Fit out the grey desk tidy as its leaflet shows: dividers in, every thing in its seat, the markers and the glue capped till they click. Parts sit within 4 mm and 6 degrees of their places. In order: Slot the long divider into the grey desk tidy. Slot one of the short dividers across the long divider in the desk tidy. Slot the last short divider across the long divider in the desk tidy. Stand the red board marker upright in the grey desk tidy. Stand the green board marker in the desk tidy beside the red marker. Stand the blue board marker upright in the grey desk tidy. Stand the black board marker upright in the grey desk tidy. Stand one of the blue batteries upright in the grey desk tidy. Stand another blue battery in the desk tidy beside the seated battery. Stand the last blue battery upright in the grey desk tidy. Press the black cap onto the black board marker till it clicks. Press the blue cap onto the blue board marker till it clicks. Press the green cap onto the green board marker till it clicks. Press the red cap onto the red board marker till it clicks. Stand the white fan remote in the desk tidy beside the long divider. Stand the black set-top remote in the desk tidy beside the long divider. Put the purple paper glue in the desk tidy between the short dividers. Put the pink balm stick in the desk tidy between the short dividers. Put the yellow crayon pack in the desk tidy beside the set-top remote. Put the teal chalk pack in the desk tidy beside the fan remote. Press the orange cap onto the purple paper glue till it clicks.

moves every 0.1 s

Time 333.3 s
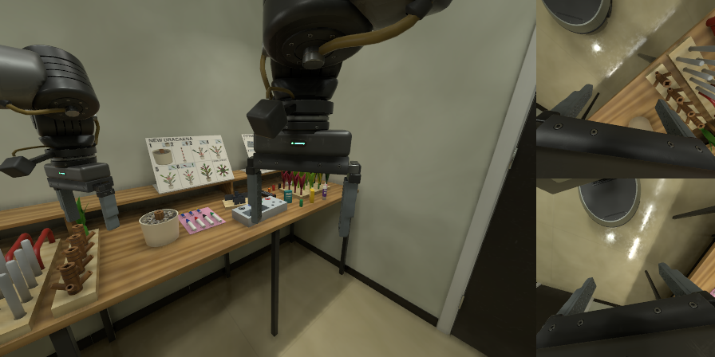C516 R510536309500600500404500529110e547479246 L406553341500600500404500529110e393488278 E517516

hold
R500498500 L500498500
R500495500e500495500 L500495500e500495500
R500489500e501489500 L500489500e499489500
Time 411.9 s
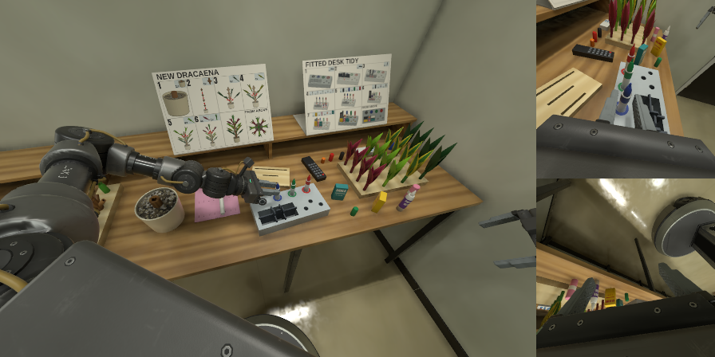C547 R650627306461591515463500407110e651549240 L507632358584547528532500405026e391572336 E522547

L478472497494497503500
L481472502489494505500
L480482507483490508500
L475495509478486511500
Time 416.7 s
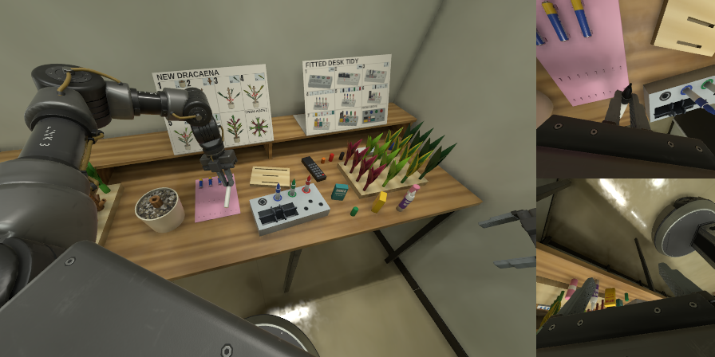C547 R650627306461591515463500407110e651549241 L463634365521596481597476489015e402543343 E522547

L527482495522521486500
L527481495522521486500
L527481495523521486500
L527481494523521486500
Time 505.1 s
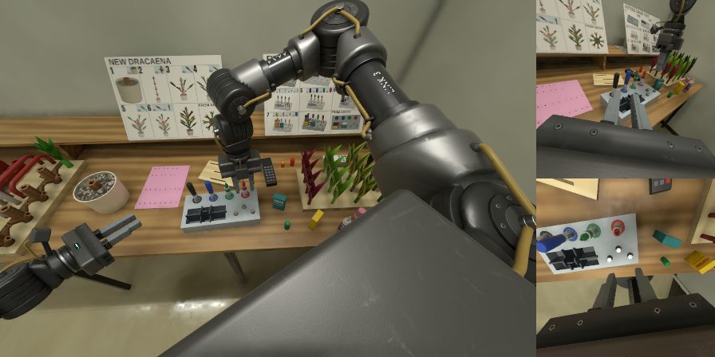C552 R481624334504599487597499523034e532532360 L412616305559521578580500440018e350576196 E468552

R563525477493481498503e539516509
R562527477494481498500e535520507
R560530478495482497500e530523506
R550537481496485498500e522530504
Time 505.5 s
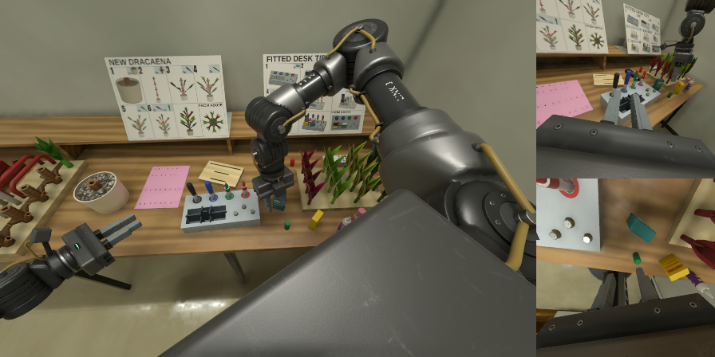C552 R508637324512597480587500550037e547540363 L412617305559521578580500440018e350576196 E468552

R538543486497489498500e515535504
R523539492498494499500e506532501 Le500500501
R511530496499497499500
R503516498
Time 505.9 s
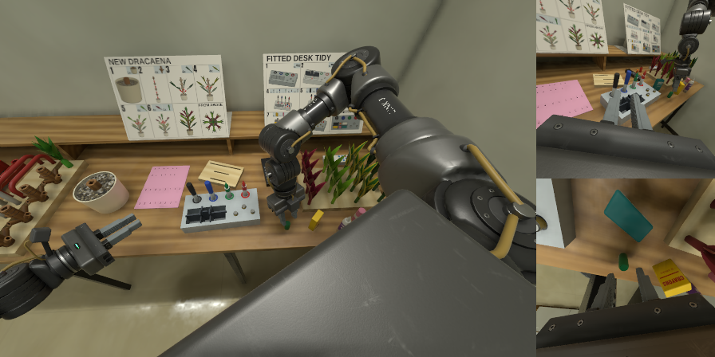C552 R517651320515597479582500557037e551552363 L412616305559521578580500440018e350576196 E468552

hold
R500500500
hold
R500500501
R499505500
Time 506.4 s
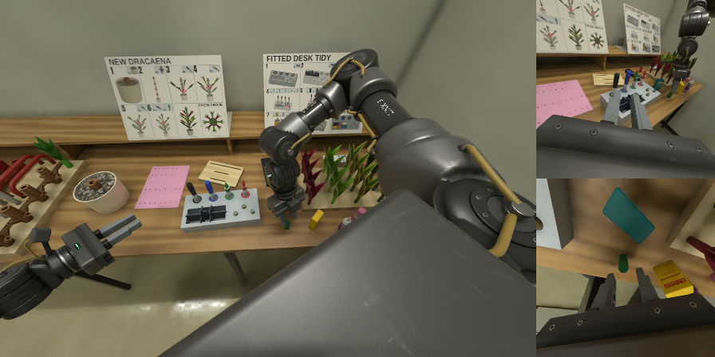C552 R517651321515597479582500557037e550553364 L413616305559521578580500440018e350576196 E468552

R499514500
R499522499
R499524500
R499518500500500501464
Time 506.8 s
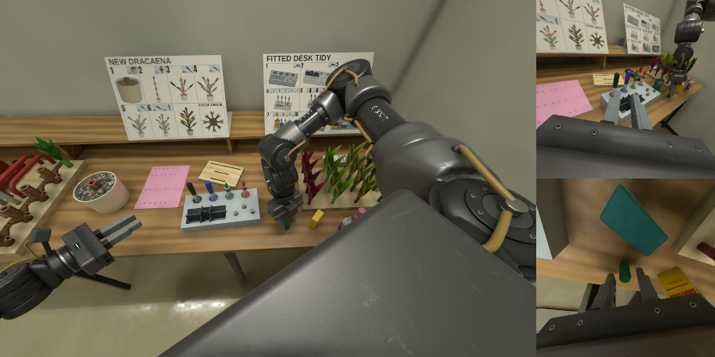C552 R516659320515596479582500557037e549559363 L413616305559521578580500440018e350576196 E468552

R500508500
hold
hold
hold
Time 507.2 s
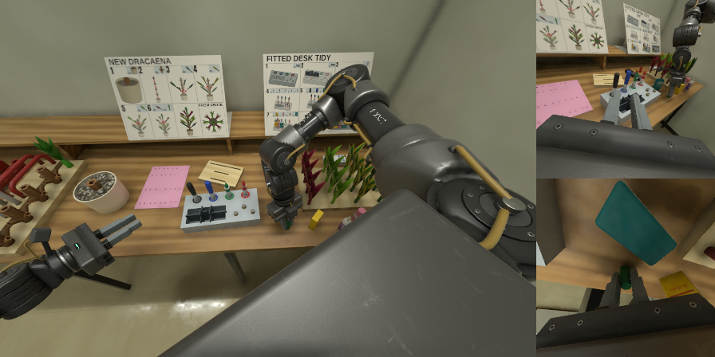C552 R516661320514597479582500557018e549561363 L413616305559521578580500440018e350576196 E468552

R500500500
R500497500
R500491500
R498479501
R495463502
